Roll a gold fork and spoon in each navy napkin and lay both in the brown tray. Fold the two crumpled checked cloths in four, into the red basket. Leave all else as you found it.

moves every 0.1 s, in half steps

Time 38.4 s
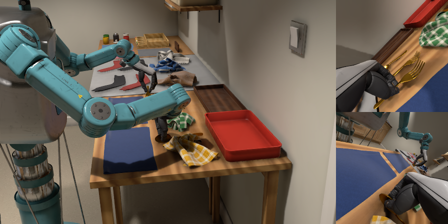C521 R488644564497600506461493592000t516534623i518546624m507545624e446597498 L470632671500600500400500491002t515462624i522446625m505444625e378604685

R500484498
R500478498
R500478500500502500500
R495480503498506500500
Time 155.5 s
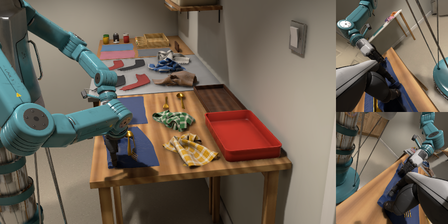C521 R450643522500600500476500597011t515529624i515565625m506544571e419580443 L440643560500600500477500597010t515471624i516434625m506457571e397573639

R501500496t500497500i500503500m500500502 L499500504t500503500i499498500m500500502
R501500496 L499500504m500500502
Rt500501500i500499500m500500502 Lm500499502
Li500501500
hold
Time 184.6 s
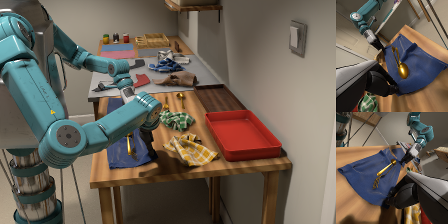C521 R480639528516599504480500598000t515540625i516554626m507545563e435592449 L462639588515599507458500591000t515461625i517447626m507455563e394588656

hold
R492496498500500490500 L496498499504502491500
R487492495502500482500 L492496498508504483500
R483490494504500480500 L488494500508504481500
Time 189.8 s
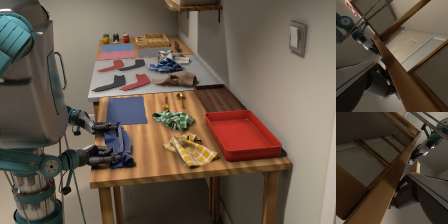C521 R454641523600509500500500600000t514541625i516554626m507545563e354597467 L441641585598508520480501598000t515461625i517447626m507455563e329598604

hold
hold
R502494498501500496500 L502494500501500496500
R504490499500502492500 L504490501504500491500e502500498
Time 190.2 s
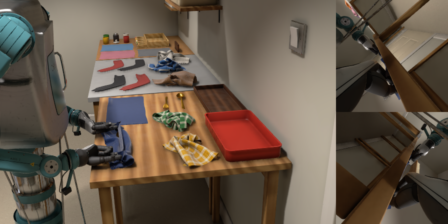C521 R454640523600506500500500600000t514541625i516554626m507545563e354597467 L442640585598506520480500598000t515461625i517447626m507455563e328599604

R506488501500502490500 L504488501504500489500e504502501
R506486501500502488500 L504488501502500488500e504504499
R506488499500502488500 L504490501502500488500e505504497
R504490499500502488500 L504490501503500486500e507504495
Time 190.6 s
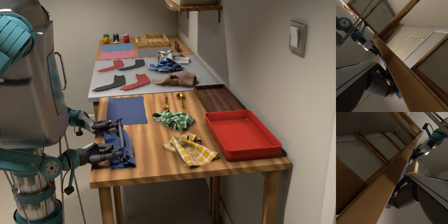C521 R455637523600498498502500600000t514541625i516554626m507545563e353597470 L442638585598497520480500598000t515461625i517447626m507455563e329599603

R504490501499502485500 L504492503503500484500e509506496
R504490501499504484500 L504494503503498484500e509508496
R504492501499504484500 L504494501503500484500
R504492499499502484500 L502494500503500486500
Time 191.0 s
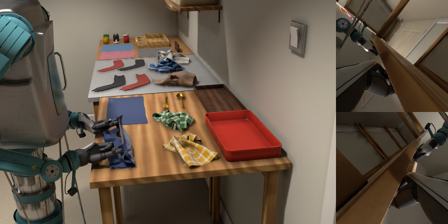C521 R455635524599486496504500600000t514541625i516554626m507545563e353598475 L442636585597485520480500598000t515461625i517447626m507455563e331600602

R502494498
R502496498501500496500 Le503502505
L502498500500500498500
hold
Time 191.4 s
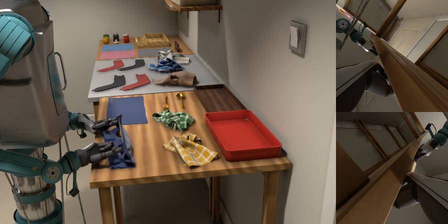C521 R455634523598483496504500600000t514541625i516554626m507545563e354599475 L442636585596482520480500598000t515461625i517447626m507455563e332601601

hold
R498500498t503521491i504477490 L497502504t502477491i503523490
R493502494t502513494i503485494m500499503 L491502502t502485494i502515494m500501502e495496513
R491504492t501498498i500501498m500499506e498496489 L487502503t501501498i499496500m500501506e492494519
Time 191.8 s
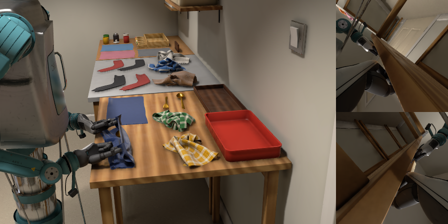C521 R454635523598483496504500600000t515541624i517554626m507544564e353598475 L441636585596482520480500598000t515460625i517446627m507456564e331601602

R491504492t500487500i498512499m500498508e499496485 L487502503t500512499i498488499m500503509e492494517
R491502492t500485500i497514499m500499508e499496485 L487502501t500515500i498486499m500501508e493494513
R489500494t500486501i498514500m500498504e497494485 L488500500t499514500i498487498m500500503e491494512
R489500496t500494500i499506500m500500502e494494491 L488498500t500506500i499494499m500500502e491494512
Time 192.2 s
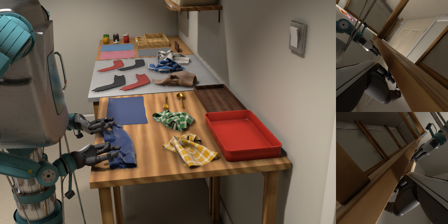C521 R452635521598483496504500600014t515527624i515568625m507542572e353597472 L438636586596483520479500598014t515473624i515432625m507457572e330599605

R489500496i500501500m500501502e493494494 L488498500i500499500m499500502e491494512
R489498494e494494491 L488498500500500502500i500501501e491492512
R489498494500500502500e495492485 L488496500499500504500m500499502e489490514
R489494496500498508500e495488473 L488492498498500510500m500499501
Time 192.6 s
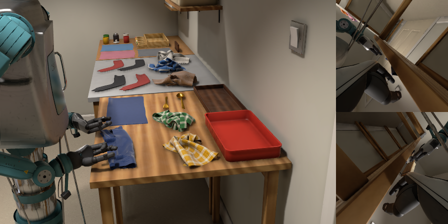C521 R449635520599484496504500600015t515526624i515568625m507544574e352596470 L436636586597485520479499598015t515474624i515432626m506457574e327598608

R488492498501496515500e493484466 L490490500495500515500
R488490498500494518500 L490488498494500517500
R489490496500494518500 L490488498497500516500
R489490496500494518500 L490490498497500516500
